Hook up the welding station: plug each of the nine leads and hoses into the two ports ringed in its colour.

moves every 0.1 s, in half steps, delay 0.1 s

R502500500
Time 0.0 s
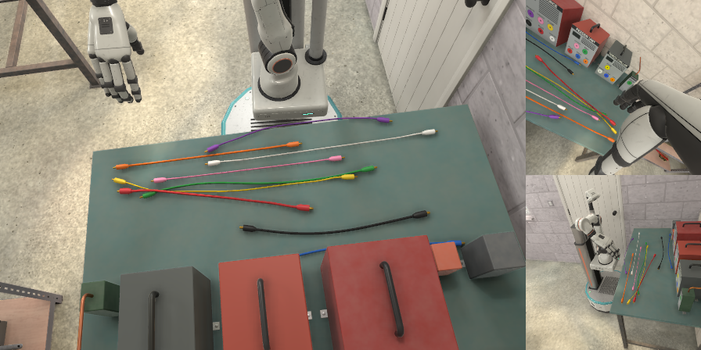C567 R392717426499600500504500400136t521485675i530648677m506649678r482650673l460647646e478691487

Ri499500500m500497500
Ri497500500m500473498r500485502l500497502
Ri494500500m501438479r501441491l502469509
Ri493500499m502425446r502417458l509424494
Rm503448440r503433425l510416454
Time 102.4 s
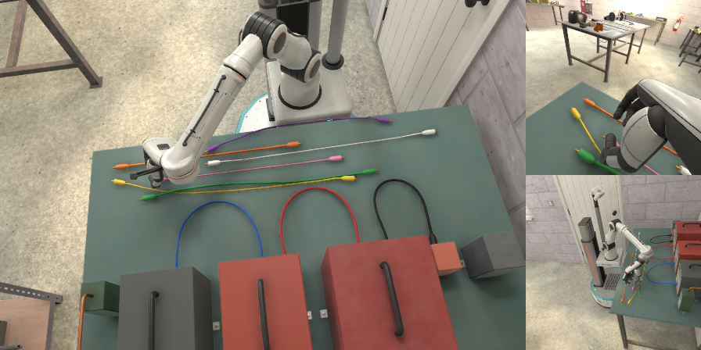C567 R382783380458590486469501595019t524538655i524595657m509562605r486557594l470555584e484704441

R417502553500526500500
R430510545500524500500
R447516535500520500500
R468524521502512502500
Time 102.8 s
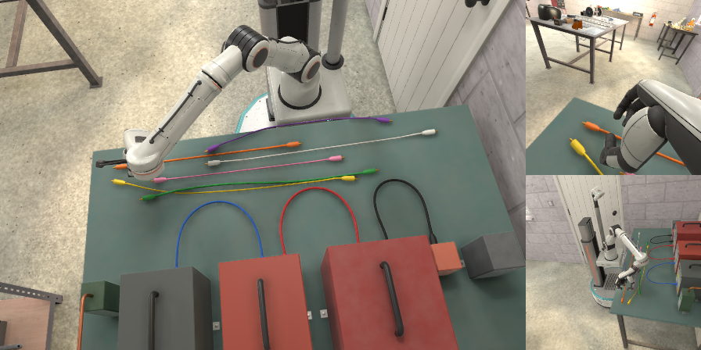C567 R365785391458591494488501599019t524538655i524595657m509562605r486557594l470555584e471711437

R487526509500506502500
R500518502500502502500
hold
hold
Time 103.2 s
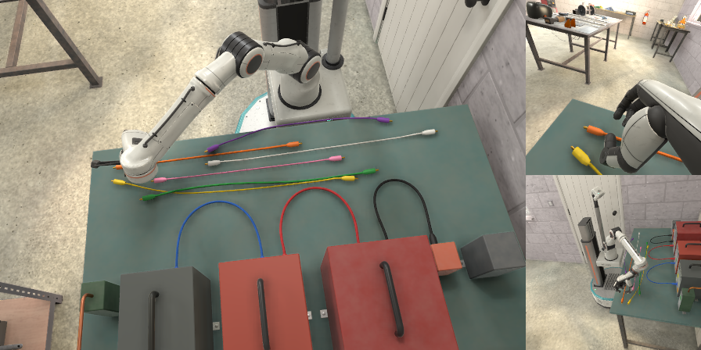C567 R362790393457590496493501600019t524538655i524595657m509562605r486557594l470555584e467715436

hold
R502498502
hold
R494502503
R477514508500498500500
R459530512500494500500
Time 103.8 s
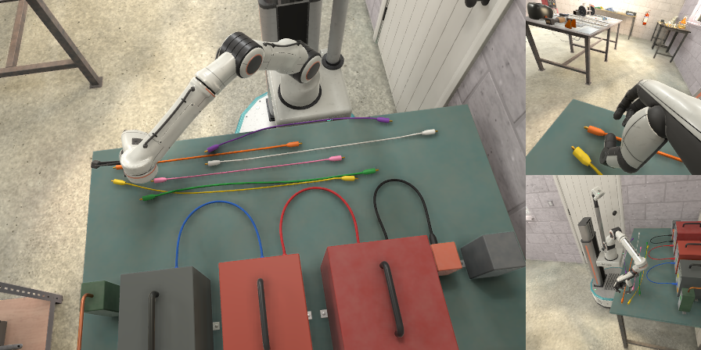C567 R360791393457590496492500600019t524538655i524595657m509562605r486557594l470555584e466716435

R453542513
R459546510498496502500t500505500i500495500
R477542506498496502500t500510500i501490500
R494530503t500502499i500498499
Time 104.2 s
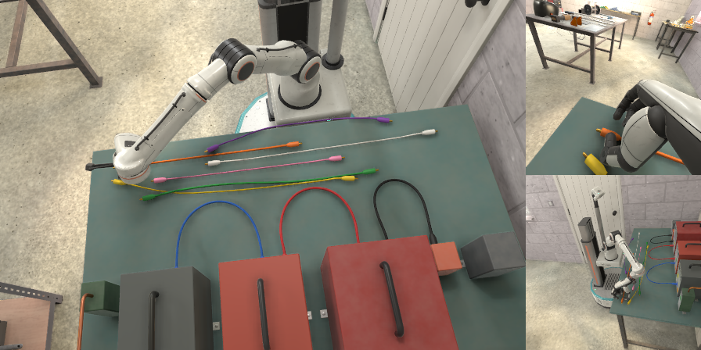C567 R351800395457590495489501599015t524541655i524592657m509562605r486557594l470555584e461720435

R500514502t500497500i500499500
Rt500495500i501496500
R502498502t500501499i501495499m500500499r500500499l500500499
Rt501508497i502490496m500500495r500500496l500500496
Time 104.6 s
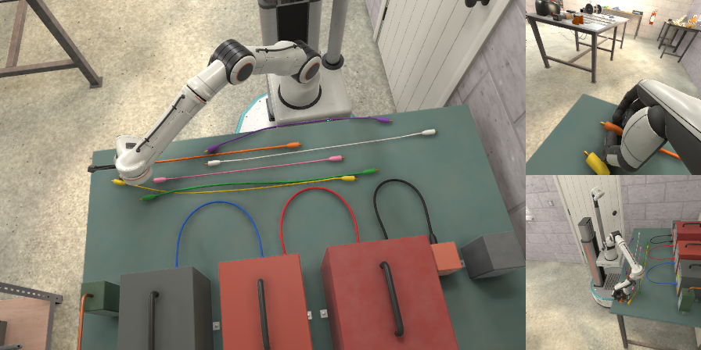C567 R351803395457590494488501599012t524541654i525587656m509562605r486557594l470555584e461721434

Rt501513496i502488495r500500496l501500496
Rm500500495r500500496l501501496
Rt500506499i500495499m500500496r500500496l501501496
Rt500502500i500498500m500500496r500500496
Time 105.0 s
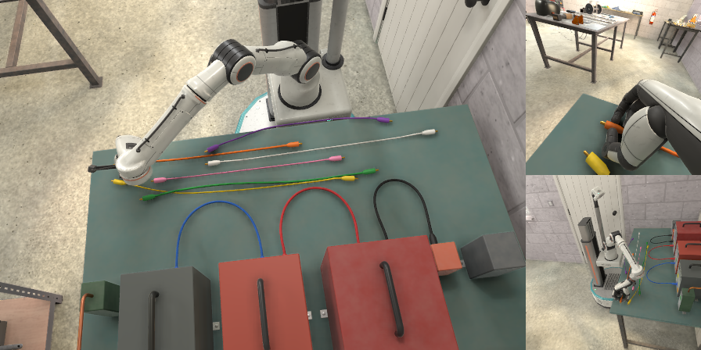C567 R351803395457590494488501599001t525548652i527580654m509562599r486557589l470556580e461721434

Rt500501500i500498500m500500496r500501496l500501497
Rm500500496r500501496l500501497
Rt501505499i501495499m500500496r499501496l500501497
Rt501506499i501494498m500501496r499501496l500501497
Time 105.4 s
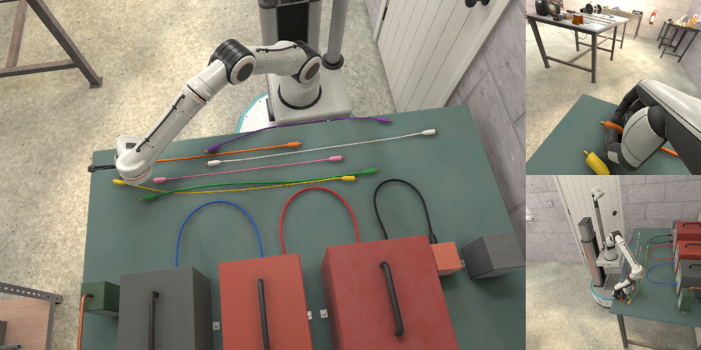C567 R351802395457590494488501599002t525548653i526580655m509562593r486558583l470557575e461721434

R502492500t501508498i501492497l500501498
R502474500t501509497i502491496m500502498r500502498l500501499
R503454488500496500500t500506498i501494497m500501498l500501499
R506442463500492500500t500504499i500496498r500502499
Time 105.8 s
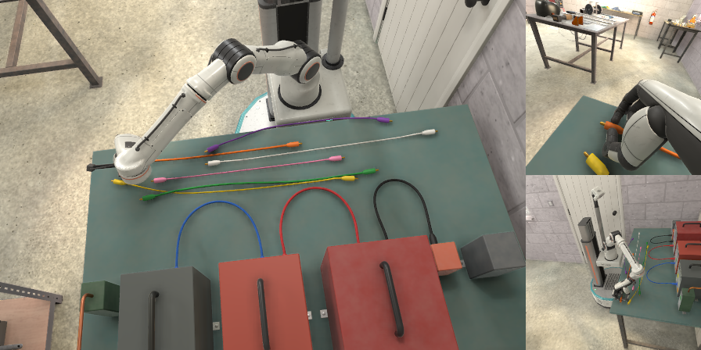C567 R351799395457590494488501599002t525549654i526579656m509564589r486560580l469559573e461721435

R514444436500488500500i500496498
R518458416500484502500t501505498i501495497
R521470407500480502500t501506497i501494496
R527480407500474502500t502508497i502492496m500500501
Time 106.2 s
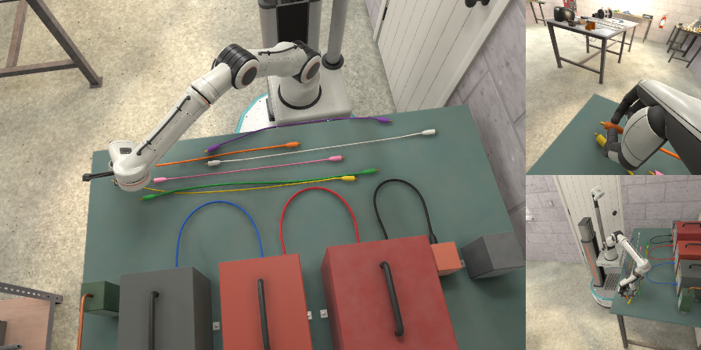C567 R354789380458590490478501597002t524548654i526580656m509564588r486561579l469559572e463722431

R531486412498468504500t502509497i502492496
R532492422496464504500t502510496i502491495
R531496431496464502500i501490495
R532500437496464502500t502511495i502488494
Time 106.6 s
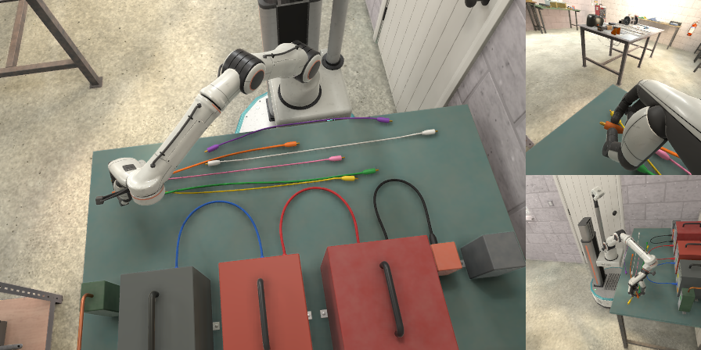C567 R361787359460589479453500588001t524549654i526580656m509564589r486561579l469559572e469721427

R532502442496464502500
R533502444496464502500
R531502447496464502500
R531502447496462502500
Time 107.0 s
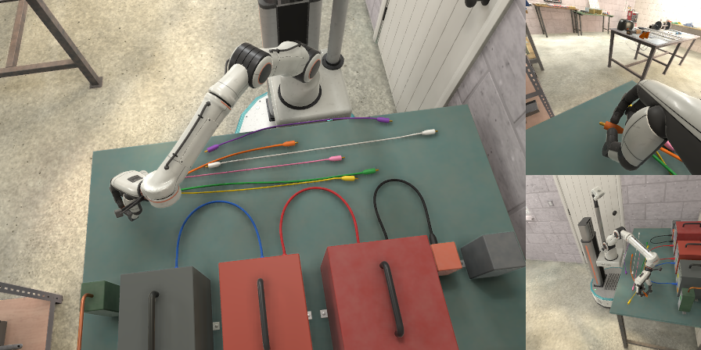C567 R367787347465588469434500575001t525549654i527579656m509564589r486561579l469559572e473717428

R531502449496462502500
R533502450496464500500
R535502450496464500500
R535500450496464502500
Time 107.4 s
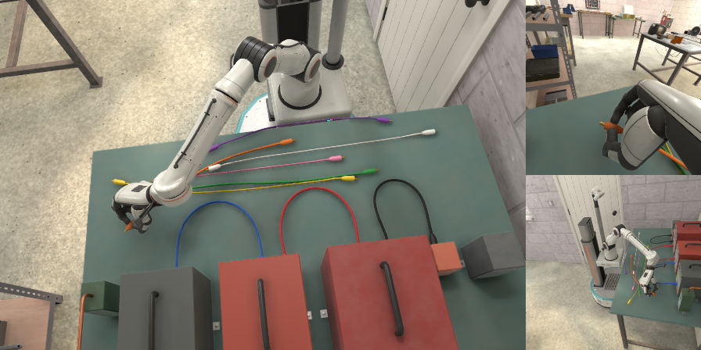C567 R374788334473588460416499554001t525549654i527579656m509564589r486561579l469559572e477714430

R536500454496464500500
R536500456494464501500
R536496456494464501500
R540496460496464500500
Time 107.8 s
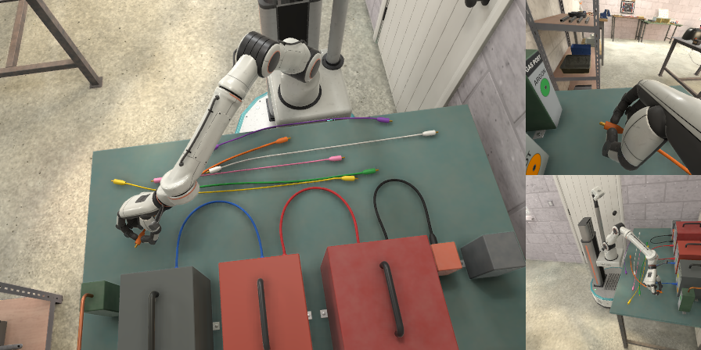C567 R382789323484586452405499530001t525549654i527579656m509564589r486561579l469559572e479711432

R540498460496464500500
R538502462496466498500
R532506463496468498500
R527512465494472499500
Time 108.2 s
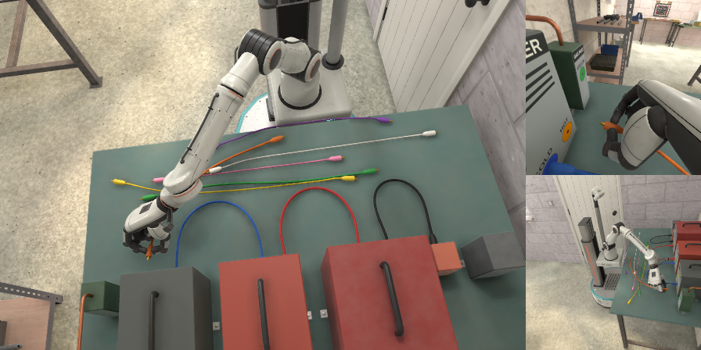C567 R391789313497586449400499505001t525549654i527579656m509564589r486561579l469559572e480710433

R519518470496478498500
R512520479498486500500
R505518487498492500500
R502508496t502511496i501489494
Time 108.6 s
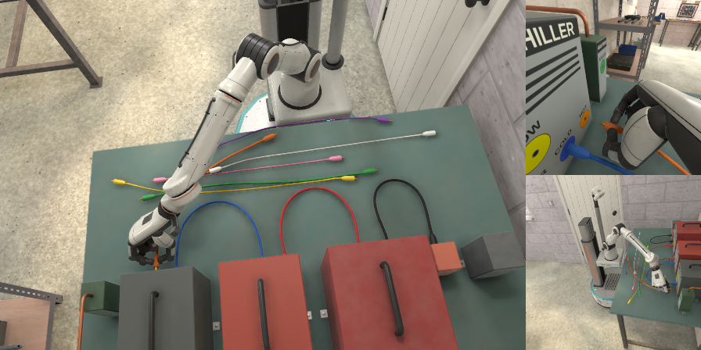C567 R395794307504585448400499491001t525549654i527579656m509564589r486561579l469559572e479712431

R500500502t501507498i500493496m500500499
Rt501505499i500494497
hold
R500498502498500500500
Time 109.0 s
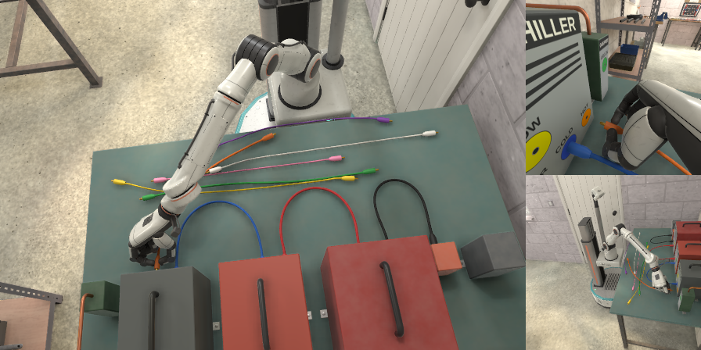C567 R395795306505585447401499490002t525548655i526579656m509564588r486561579l469559572e478713431

Ri501495497
R503494492500498500500
R504488476498496500500
R505488467498496500500
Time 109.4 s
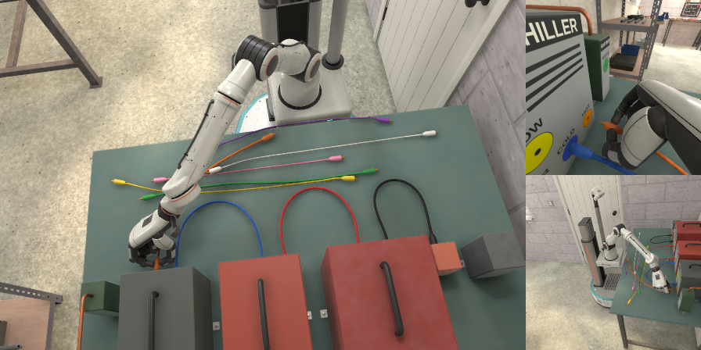C567 R395794303505584447401499488002t525548655i526579656m509564588r486561579l469559572e478714429

R503492472i501494497
R504494481500498500500
R503496490t501507497i501493497m500500501
R501496494t501506497i501494497
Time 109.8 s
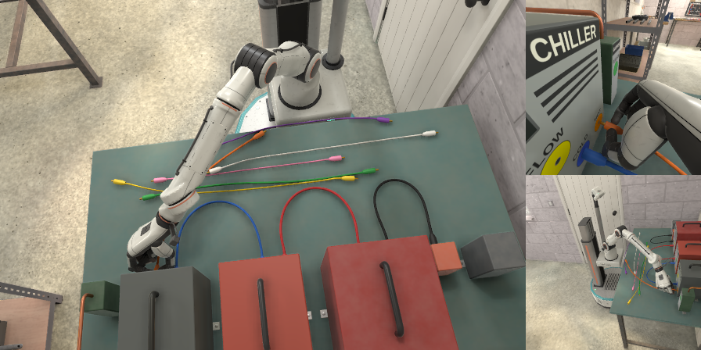C567 R396793299506584447401499487002t525548655i526579656m509564589r486561579l469559572e477717427

R502498496498500500500
R504496496t501506498
R504496496
R504496496
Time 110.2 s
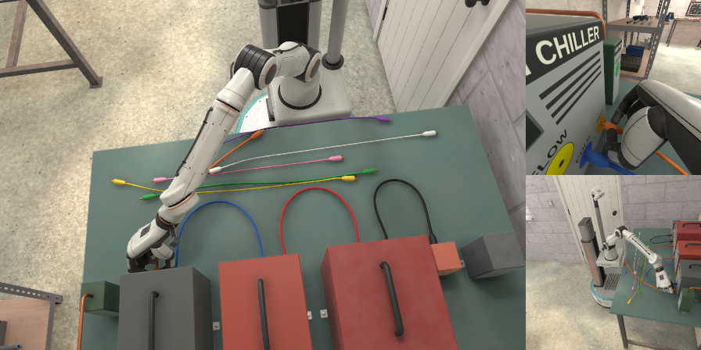C567 R396793298506584446401499487002t524548655i526579656m509564589r486561579l469559572e477717426

R504494498t502508497i501493496
R504490498t502509497i501492496
R504486496t502510496i502491495
Rt502511495i502489494
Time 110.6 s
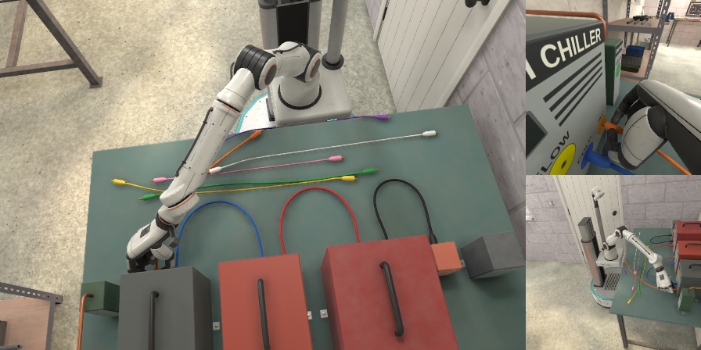C567 R396792297506584446401499487002t524549655i526579656m509564589r486561579l469559572e477717426

Rt503512495i503488493
hold
Ri502488493
R504492498
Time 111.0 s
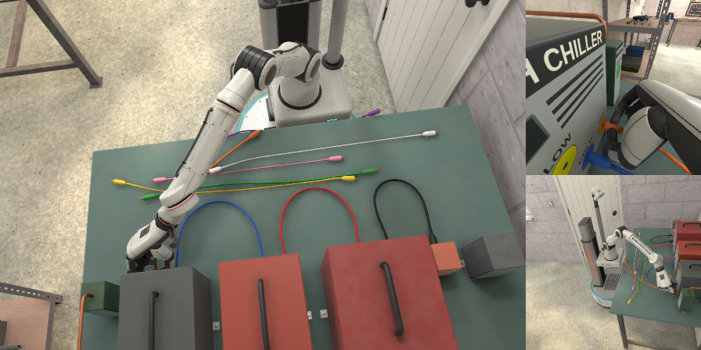C567 R396792297506584446401499487001t525549655i527580657m509564589r486561579l469559572e477717426

hold
hold
hold
hold
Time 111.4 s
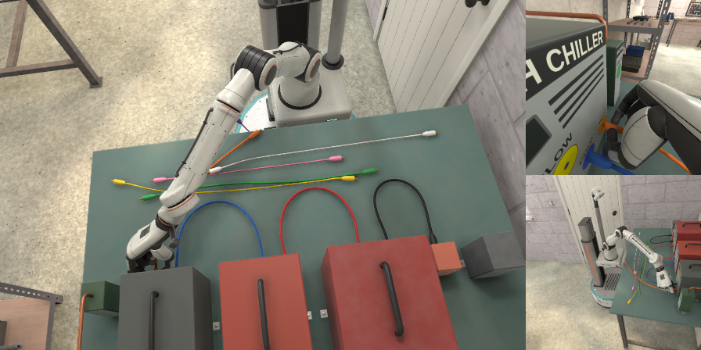C567 R396792297506584446401499487001t524549655i526580656m509564589r486561579l469559572e477717426

hold
R504492496t503515493i503484491
R503492492t503516492i503484490
R505494487t503517492i504483490
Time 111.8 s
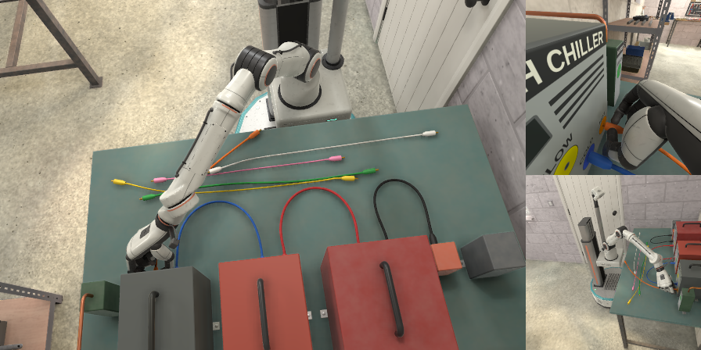C567 R396792296506584446401499487001t524549654i526580656m509564589r486561579l469559572e477718426

R507494487
R507494485
R509494485
R507494487
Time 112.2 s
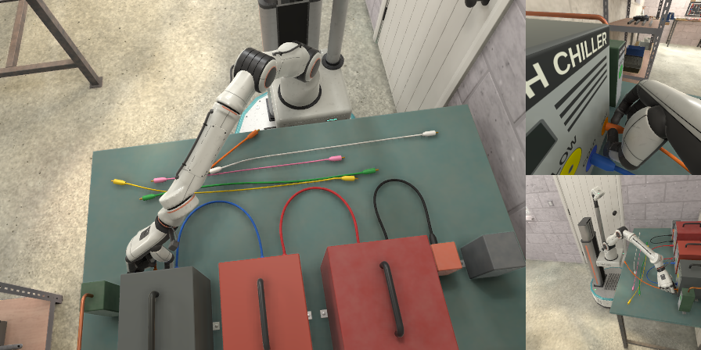C567 R396792295506584446401499487001t523550654i526580657m509564589r486561579l469559572e476719424

hold
hold
R506494495
R504494500
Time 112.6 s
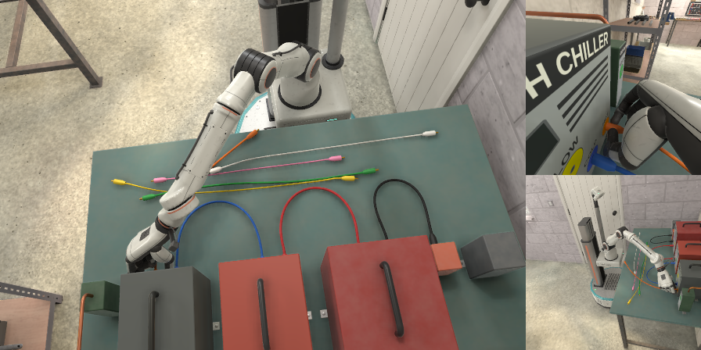C567 R396792295506584446401499487001t523550654i526580657m509564589r486561579l469559572e476719424

R504494504
R503494506
hold
R502494504
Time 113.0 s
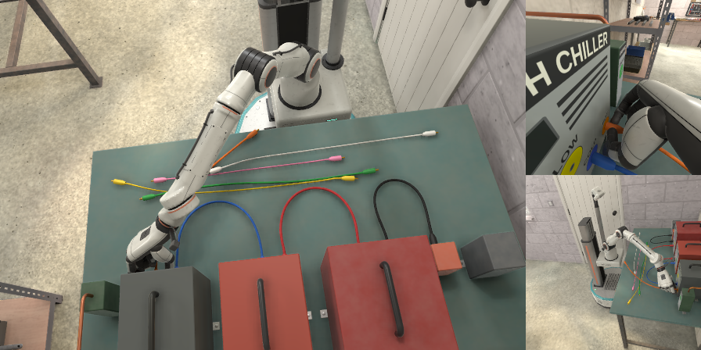C567 R396792295506584446401499487001t524550655i526580657m509564589r486561579l469559572e477718425

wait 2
Rt502508497i502490495
R502492504t499500500i500499500
Rt500499500i500501500
Rt500498500i500502500
Rt500498499i500502499
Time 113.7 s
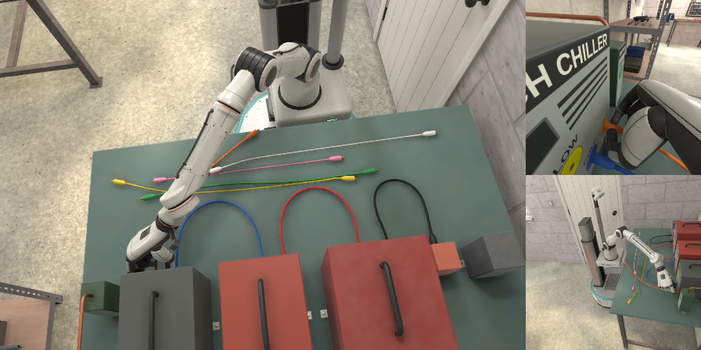C567 R396791295506584446401499487003t524548655i526582658m509564589r486561579l469559572e477718425

Rt500497499i500502499
Rt500494500i499508500m500499506r500500504l501498504
Rt500493502i499507500m500499508r500498505
Rt500494502m499500508r500497510l501497508
R504500502t500495501m499500508l500499505
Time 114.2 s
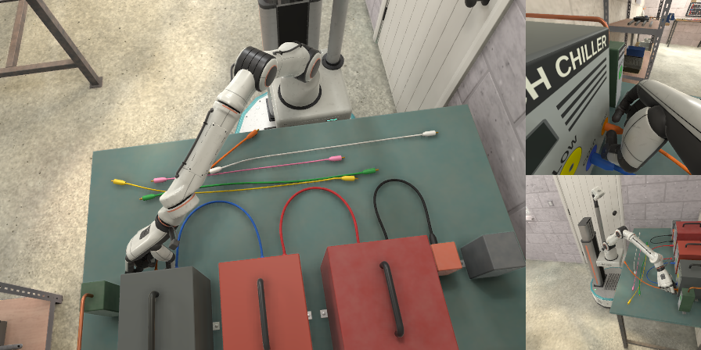C567 R396791296506584446401499487011t525544655i525589657m509563595r486560583l469557575e477718425

Rt499496500m500499507r500500505l500500504
Rm500499505r500500503l501500502
Rr500500503l501500502
Rm500500502l500500502
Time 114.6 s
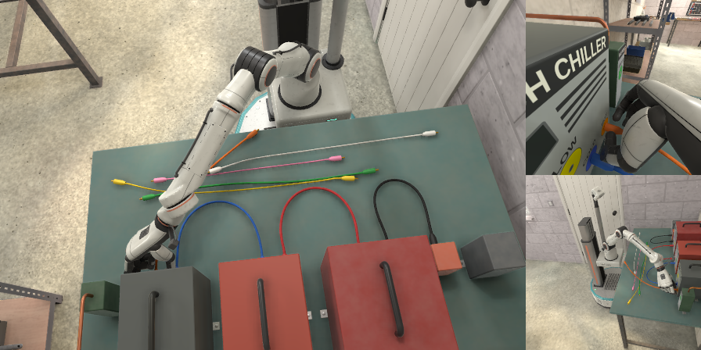C567 R396791296507584446401500487013t525542654i525590657m509562604r486558592l470556582e477718425

R505490508t498497500r500499502l500500502
R504472518502496502500
R507448529506490503500l501499501
R512428539512480503500t501503500
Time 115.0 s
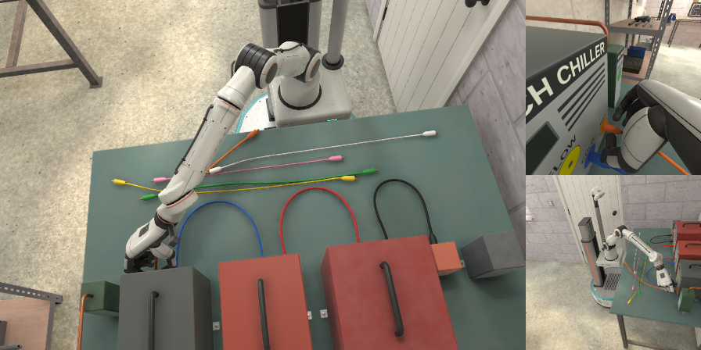C567 R397786299508585448401499483016t523539654i525590657m509562605r486557594l470556584e478715428

R522424542519474504500t500499500i499504499
R526430544523472506500t500499500
R531440545523470508500t500498500
R533450551519466506500i500501500
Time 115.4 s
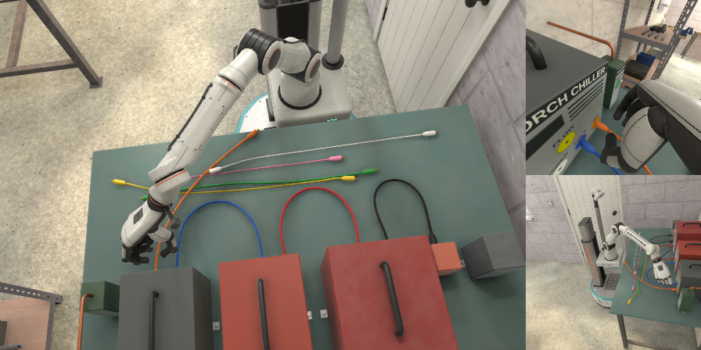C567 R402773308512592462406498467018t524539654i524594656m509562605r486557594l470555584e480710433

R536464557515464507500
R540476562513464505500
R543486568511464505500
R543494570508464503500
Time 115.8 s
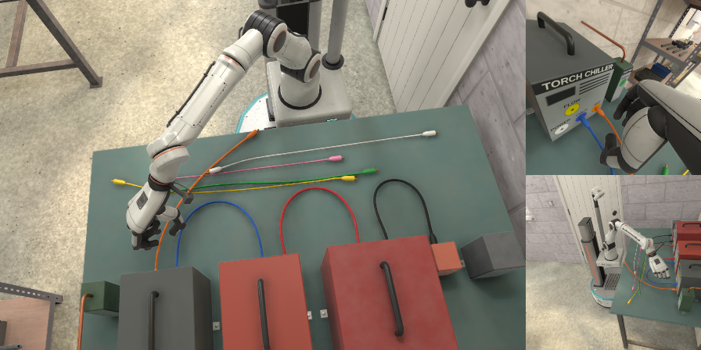C567 R410767321515596475418498443019t524538654i524594656m509562605r486557594l470555584e484703442

R545502570506462501500
R547508572504460502500
R548510574504462500500
R548512574504462500500
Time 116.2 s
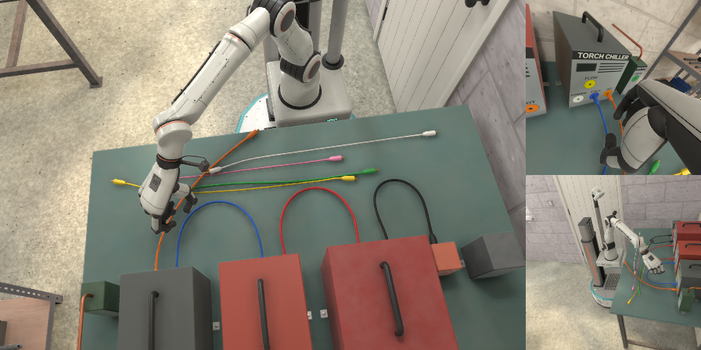C567 R420768336517597484437498423019t524538654i524594656m509562606r486557594l470555584e489697454

R548514574502462500500
R548514574502462500500
R547514572502462500500
R547514572504462500500
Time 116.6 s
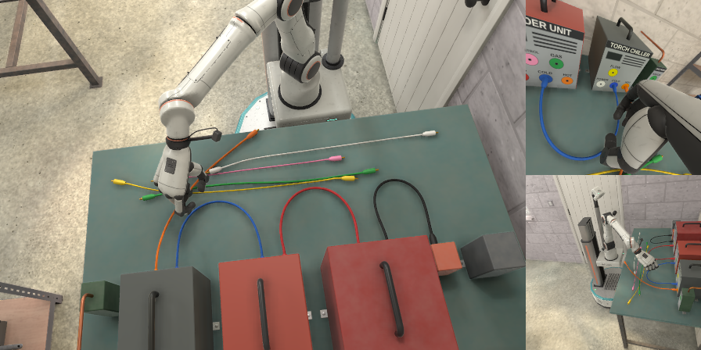C567 R430771352518598490461498408019t524538654i524594656m509562606r486557594l470555584e495693464

R547514572504462500500
R549514571502462498500
R548514574502462498500
R548512574504462496500
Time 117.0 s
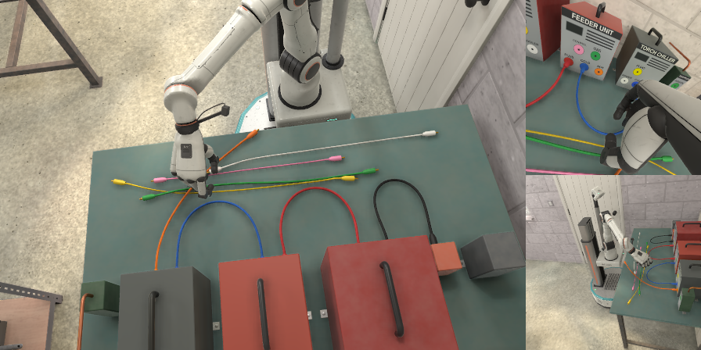C567 R440774368519598496488498401019t524538654i524594656m509562606r486557594l470555584e501691472

R550512573503462492500
R548510574505462487500
R545506570506464483500
R540502562508470477500
